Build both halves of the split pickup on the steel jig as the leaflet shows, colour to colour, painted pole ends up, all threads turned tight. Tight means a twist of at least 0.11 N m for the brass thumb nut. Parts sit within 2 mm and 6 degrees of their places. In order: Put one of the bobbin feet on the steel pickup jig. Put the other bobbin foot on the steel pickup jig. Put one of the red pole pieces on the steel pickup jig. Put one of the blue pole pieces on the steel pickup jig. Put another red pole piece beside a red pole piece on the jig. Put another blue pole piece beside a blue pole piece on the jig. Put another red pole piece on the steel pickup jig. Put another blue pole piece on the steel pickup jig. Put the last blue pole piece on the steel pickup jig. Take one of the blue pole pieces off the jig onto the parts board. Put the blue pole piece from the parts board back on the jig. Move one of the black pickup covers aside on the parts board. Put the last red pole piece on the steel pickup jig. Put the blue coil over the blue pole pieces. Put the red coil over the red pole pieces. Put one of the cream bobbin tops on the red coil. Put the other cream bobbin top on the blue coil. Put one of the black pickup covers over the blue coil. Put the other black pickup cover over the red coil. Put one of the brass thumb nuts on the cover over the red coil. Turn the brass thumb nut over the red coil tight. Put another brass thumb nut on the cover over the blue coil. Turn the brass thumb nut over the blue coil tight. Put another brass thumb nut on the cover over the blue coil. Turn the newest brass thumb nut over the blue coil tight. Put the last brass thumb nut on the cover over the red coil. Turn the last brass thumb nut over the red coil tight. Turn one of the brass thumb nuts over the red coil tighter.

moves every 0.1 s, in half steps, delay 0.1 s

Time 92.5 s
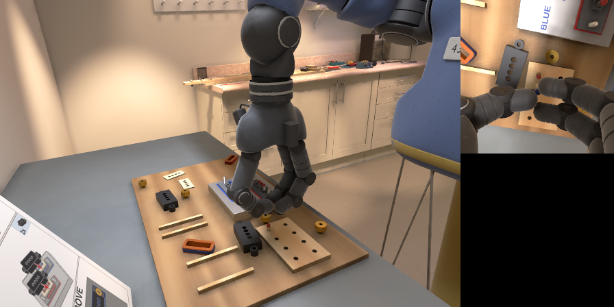C522 R512566355500600500591500542000t500489658i515510660m485507659e481438450

R459486570500580500500e506512594
R459494570500580500500e508514592
R461500570502578500500
R467506561502568500500
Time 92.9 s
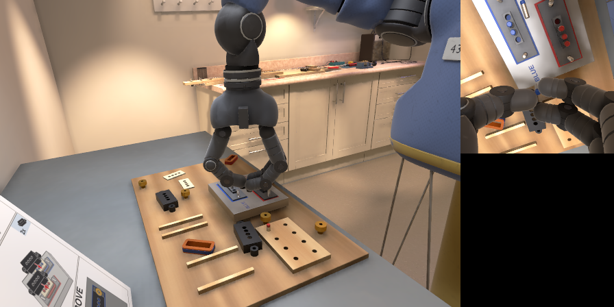C522 R504565369500600499599500489000t500489658i515510660m485507659e482440465

R474514549502556500500
R480518535502542500500
R487520523502526500500
R496516510500512502500
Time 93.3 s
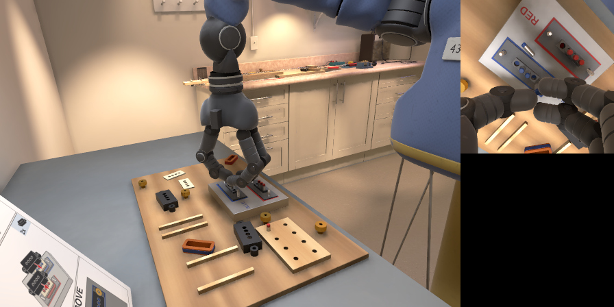C522 R498568379501600500588499452000t500489658i515510660m485507659e483445478

R502510502e500506504
hold
hold
R502498498
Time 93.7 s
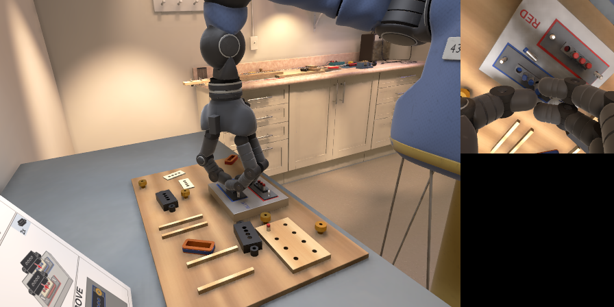C522 R498571380500600500586500449000t500489658i515510660m485507659e483447479

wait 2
R504498498
R504500498
R504500498
R504500498
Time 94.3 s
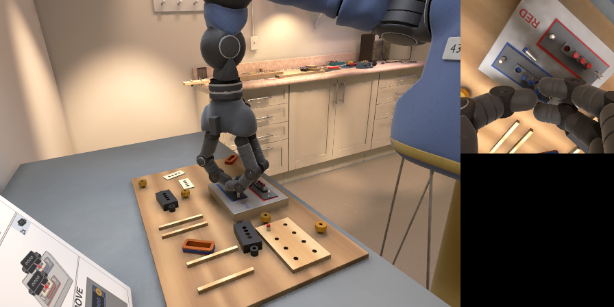C522 R498571380500600500586500449000t500489658i515510660m485507659e482447479

R502500498
R502502500
R502502500
R502502498
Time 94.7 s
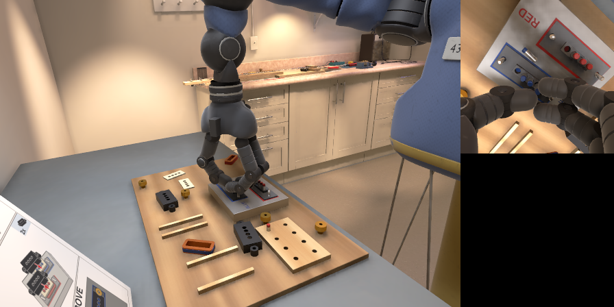C522 R498572380500600500586500449000t500489658i515510660m485507659e482447479

hold
hold
hold
hold
Rt500501500i500498499
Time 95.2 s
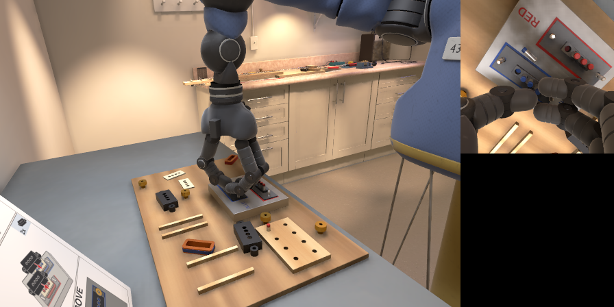C522 R498572379500600500586500449000t500489658i515510660m485507659e482448479

Rt500499500i500499500
Rt500498500i500502500m500502500
Rt500497500i500503500m500503500
Rt500496500i500505500m500505500
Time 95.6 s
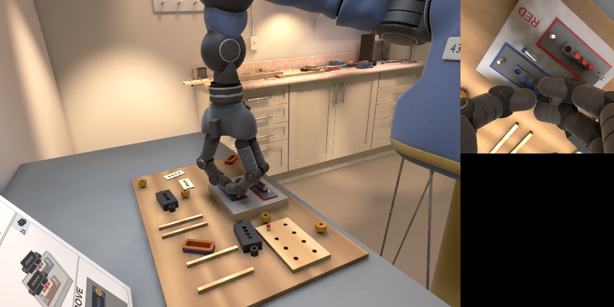C522 R498572379500600500586500449000t500487659i515511660m485508659e482448479

Rt500498500m500505500
Rt500499500i500502500m500504501
Rm500503501
R504496500
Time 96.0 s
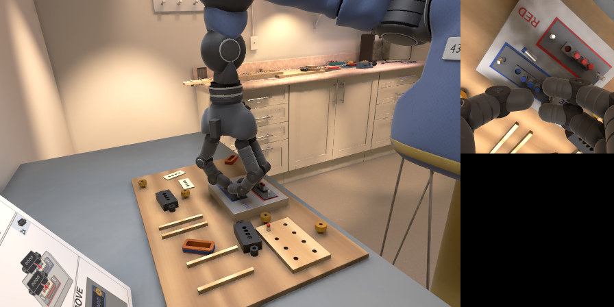C522 R498572379500600500586500449007t500484659i515515661m485513659e482448479

R504492500
R502486498
R502482498
R504480500500492500500t500492500i500508499m500508500
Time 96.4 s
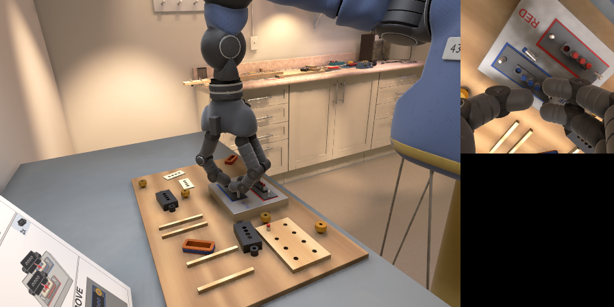C522 R498570379500600500586500449008t500484659i515515661m485514660e482447479

R504482504502480500500t500483501i500516499m500517500
R504486508502462500500i500514500m500515500
R506490510500442500500t500491501e509490516
R505492512500430500500
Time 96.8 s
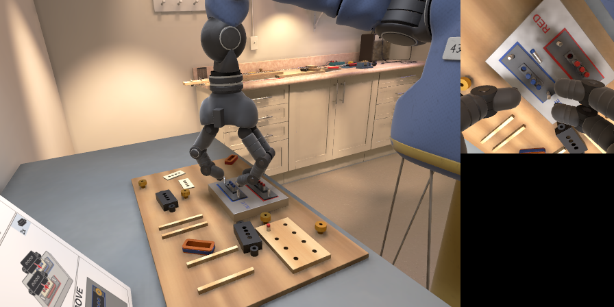C522 R498568381500600500595500470037t500469659i515528660m485529660e483445481

R505494514500422500500t500499499
R505496516500418500500t500500499e509498520
R507496516502416500500
R507496514502416500500
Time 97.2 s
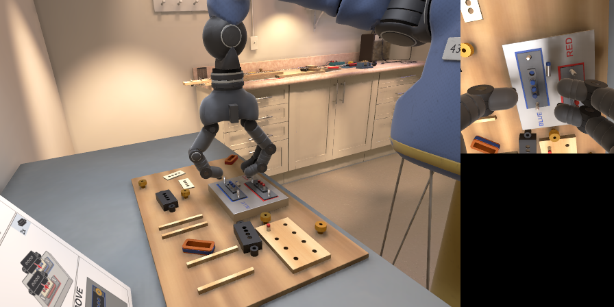C522 R499567385500600500596500529040t500468659i515530660m485530660e486443484

R507498514500414500500e507502520
R505500516500416500500e507502522
R505500516500416500500e507502520
R507502516500416500500e507502518
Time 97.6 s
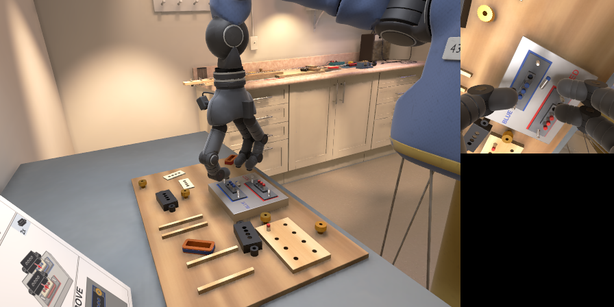C522 R500567388500600500558500581040t500468659i515530660m485531660e487442487

R507504514500416500500e505506518
R505506514500424500500e505508516
R505508512500434502500e503510516
R506510510500446502500e501510512
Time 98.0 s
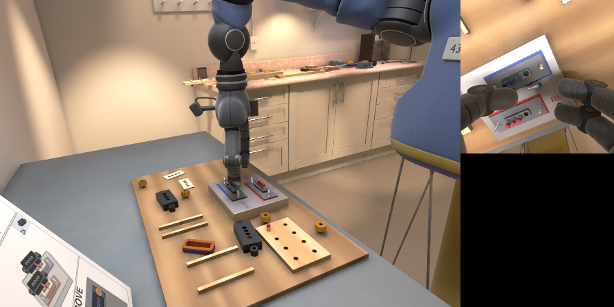C522 R500569392500600500501500600040t500468659i515530660m485531660e488442491

R504512506502462500500
R504512502500478500500
R502508500
R502504500
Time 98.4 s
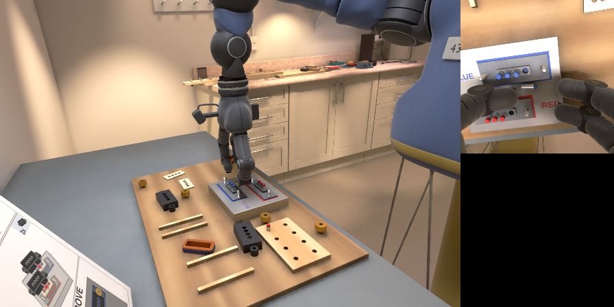C522 R501572393500600500476500597040t500468659i515530660m485531660e488444492

hold
hold
hold
R502500500
R504502500
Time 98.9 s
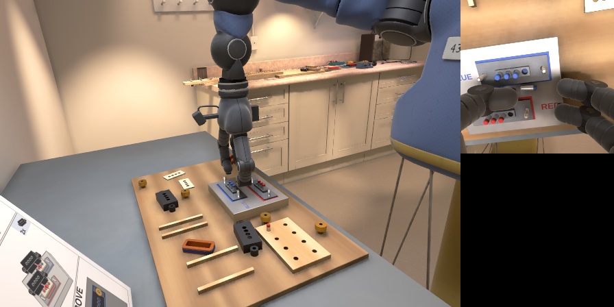C522 R501572393500600500476500597040t500468659i515530660m485531660e488444492

R504504500
R502506500
R502506498
R502504498
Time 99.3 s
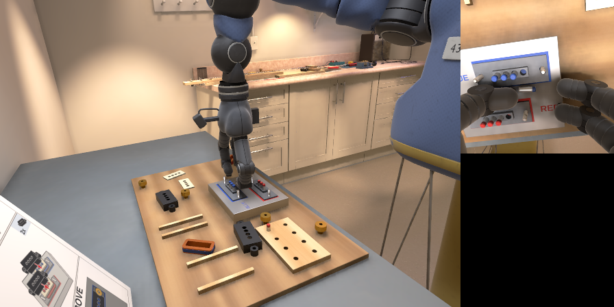C522 R501574393500600500476500597040t500468659i515530660m485531660e487445492

R502502500
R502500502
R502498504
R502496506
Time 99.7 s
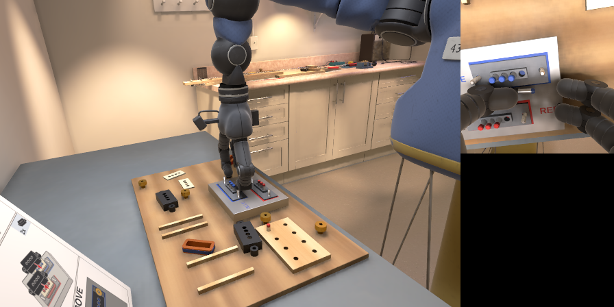C522 R501575394500600500476500597040t500468659i515530660m485531660e487446492

R500496506
R500498506
R502498504
R502498504
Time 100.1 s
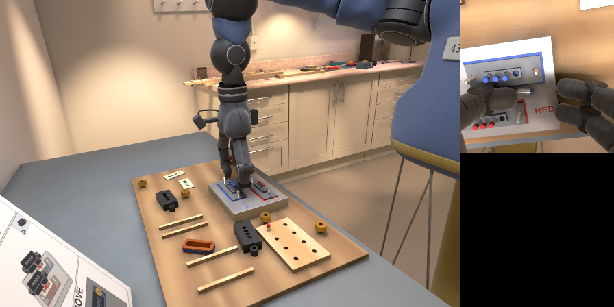C522 R500575395500600499476500597040t500468659i515530660m485531660e488447494

R500498506
R500496506
R502496506
R502498504
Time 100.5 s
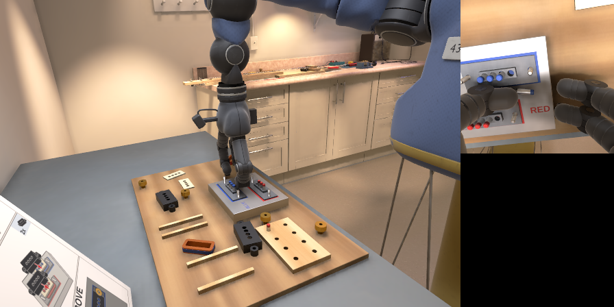C522 R500575397500600499476501597040t500468659i515530660m485531660e488447495

R502498504
R502498504
R500496506
R500496506
